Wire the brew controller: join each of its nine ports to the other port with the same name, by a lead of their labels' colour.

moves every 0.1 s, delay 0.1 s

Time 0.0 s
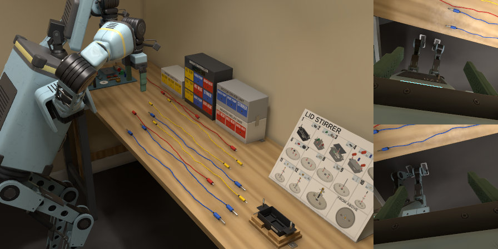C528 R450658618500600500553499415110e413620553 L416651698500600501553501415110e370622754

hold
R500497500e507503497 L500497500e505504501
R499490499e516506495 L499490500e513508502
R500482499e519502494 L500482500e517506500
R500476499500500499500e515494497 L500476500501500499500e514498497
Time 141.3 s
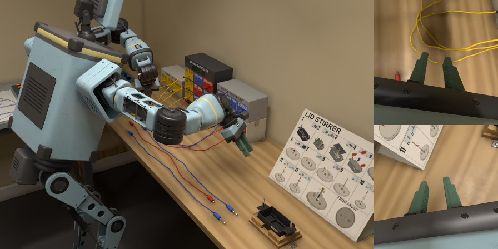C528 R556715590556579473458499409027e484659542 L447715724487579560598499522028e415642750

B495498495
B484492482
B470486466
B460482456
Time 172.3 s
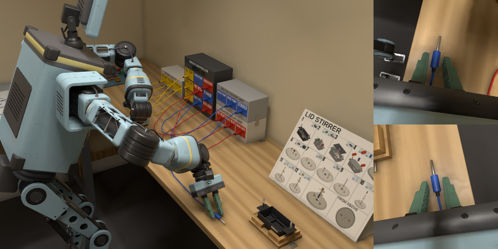C528 R523743533533579448415500447025e463659511 L432743680468579552585500553025e427660714

hold
hold
hold
hold
R499489501 L501489499
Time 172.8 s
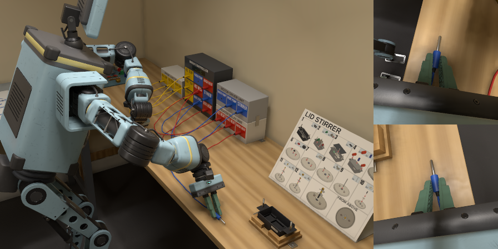C528 R523743533533579448415500447012e463659511 L432743680467578552585500553012e427660714

R498477503500499500500 L502477497
R497465504501497501500 L503465495499502499500
R496458507501495501500 L503458495498505499500
R495454513503491502500 L505453498497510498500e495463506
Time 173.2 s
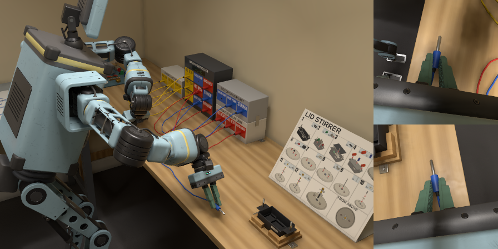C528 R522731535534580450417500445012e459658509 L433732679469580552586500551012e427654715

R495454521504487503500e485501491 L506454504496514498500e490451506
R497460533503485503500 L507461518495515498500e485456516
R500469544502485503500 L508469532496515499500e479468530
R501475551502486503500 L509475541497514499500e474477535
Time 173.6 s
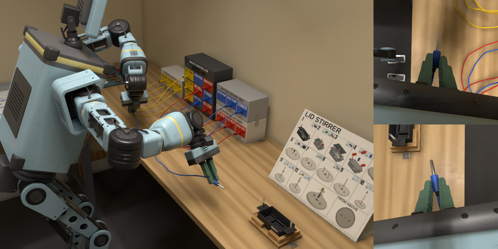C528 R521713546539583461429500430012e454658505 L436713683482584552595500533012e422636719

R502477553502487503500 L509478544497514499500
R501480552502487502500 L508480545497513499500
R502480552502487502500 L508480545498513499500
R502482553501488502500 L508482546498513500500
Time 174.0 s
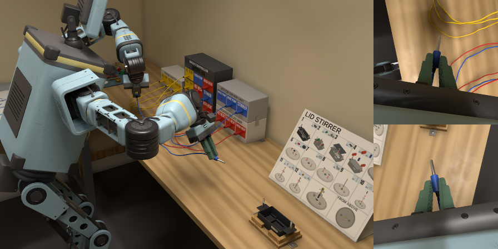C528 R521704569543586472444500417012e465654513 L440704703494586550599500513012e410628736

R502482554501488502500 L508483547498513500500
R502483554501488502500 L508483547498512499500e461494528
R502483554501488502500e526486535 L508483545498513499500e462494523
R501484554501488502500e524484536 L509483543499513500500
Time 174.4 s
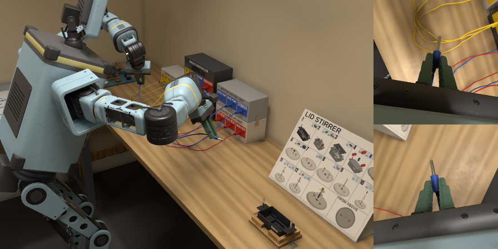C528 R522696592544588480460500408012e478650526 L443696723503588548600500494012e393624750

R501484554501487502500 L511484542499513500500e469505519
R501485554501487502500 L512486539499513500500e473509517
R500486555501487501500 L513486536499514500500
R498487555501487500500 L514486531499514500500
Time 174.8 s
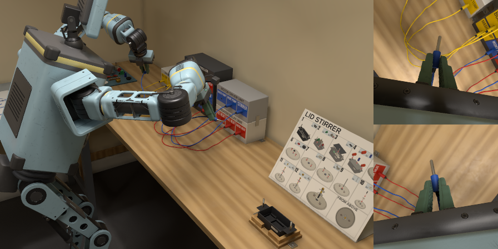C528 R523689616544589490478500402012e488644543 L448690740512589544597500474012e379626758

R497487555500486500500 L516487526500514500500
R496489555500485500500 L519488519501515499500
R494491555500484499500 L523490510502516499500
R491495554501484497500 L528494494502517499500
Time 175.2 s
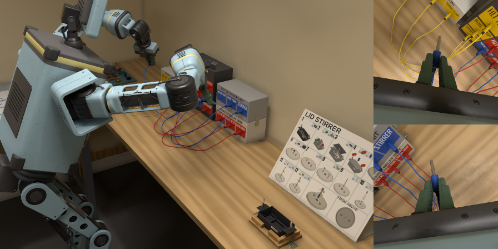C528 R522684641545589500500500400012e493640562 L456684751522589540588499453012e373627761

R488498554501483496500e503494537 L533498480503518498500
R488502554502482495500 L538500471505518496500e525496488
R490505553502482494500 L541503467505518495500
R496510553503482493500 L545505470505517494500
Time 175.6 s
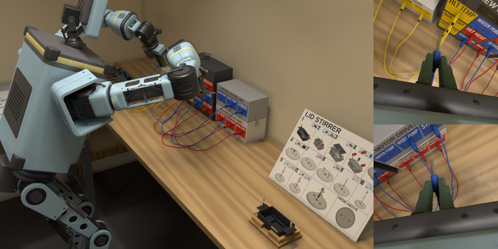C528 R517684664549586513526500403012e495638578 L471683742536586538573500432012e381627758

R503517553503483493500 L548511477504516494500
R511524548503486494500 L547517487504514494500
R515532540503490495500 L542525495503511495500
R516537526503494497500 L531532502502506497500
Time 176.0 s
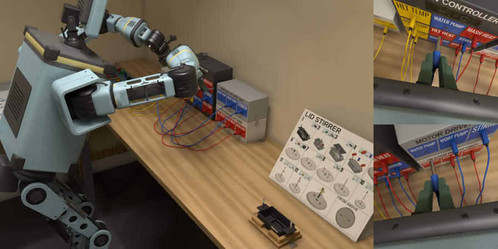C528 R519692686552581527547500412012e494642593 L490689733550580533556500417012e394630751

R515536515 L521534506501502498500
R512531507501499499500 L512530506
R508523504 L507523505
R504512501 L503512503500500500500
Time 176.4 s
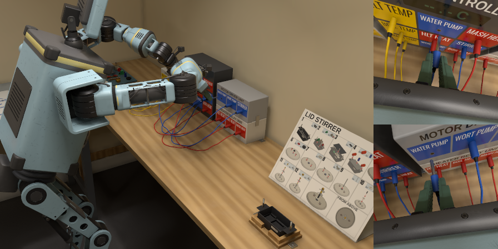C528 R524706692553579531551500414012e494651599 L499702735553579532552499415012e401639749

hold
hold
R500500500
hold
R503500501 L502501502
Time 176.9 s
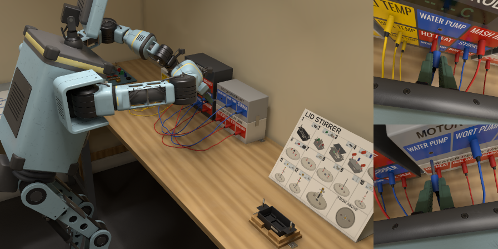C528 R525708692553579531551500414012e494653599 L499704735553578532552499415012e402641749

R505500501 L503500504500501501500
R506500502499500501500 L504500504
R507500503 L505500504
R506500503 L505501503
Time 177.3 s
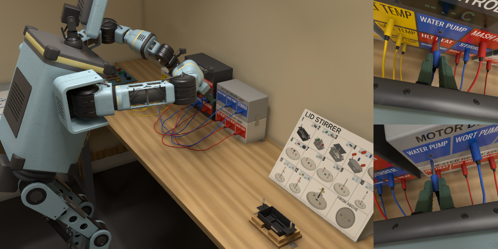C528 R527708693553579531551500414012e493653600 L501704737553579532552500414012e402642748

R506500503 L505500503
R506500503 L506499503
R505500503 L505500503
R503500502 L503500502
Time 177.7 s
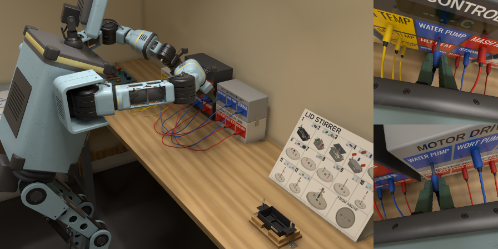C528 R530708694552580531551500414012e493653602 L503704738552579532552500414012e403642747

hold
hold
hold
R504500502 L504500503
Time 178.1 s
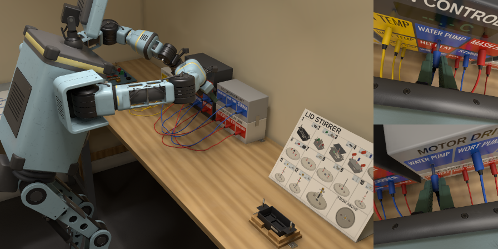C528 R530708695552579531551500414012e493654602 L504704739553579532552500414012e404643747

R507500504 L507500505
R509500505 L509500506
R512500506 L511500507
R512500506 L511501508
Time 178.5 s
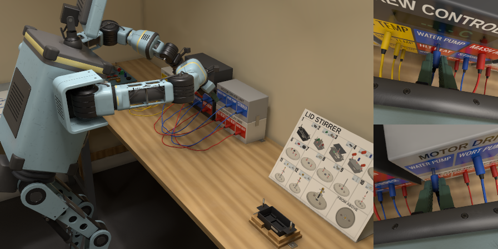C528 R532708696552580530551500414012e492654604 L506704740552579531552500414012e405643746

R513500507 L512501509
R517501509 L515501511
R519501510 L517501512
R516501508502500498500 L516501511
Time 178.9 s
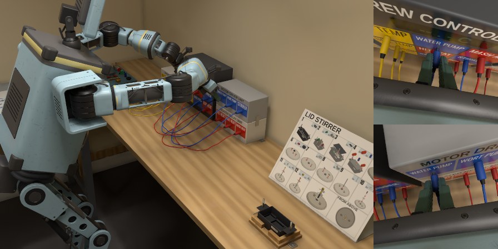C528 R534708697551581530551500414012e491654606 L507704741551580531551500414012e407644744

hold
hold
R505500502 L504500503e498494501
R499500499 L499500499
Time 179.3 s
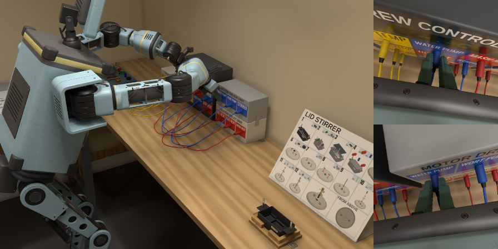C528 R535708698551581530551500414012e491655607 L508704741551580531551500414012e408645744

R498500499 L498500499
L498500499
R499500499
hold
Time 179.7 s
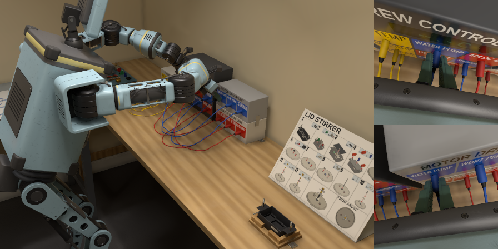C528 R535708698552579531551500414012e492654605 L508705741553579532551500414012e407643745

R499500499500500500518 L498500499500500500518
hold
hold
L500499500
R499499500 L500499500
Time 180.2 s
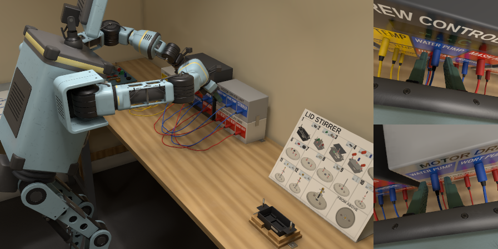C528 R534708697552580531551500414030e492654605 L508704741553579531551500414030e406643745

R496493498 L497494498
R493486495 L492486495
R487479491 L486479492
R482475487 L480476490
